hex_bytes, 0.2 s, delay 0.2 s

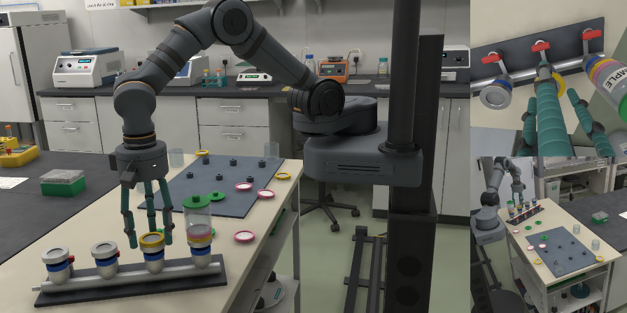R -202 446 860, -1 100 -1, 80 1 60, 66. Base. Camera 564, -2 31 95, 100 6 0

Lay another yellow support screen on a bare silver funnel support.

82D81B6FD8008008007BD800800800
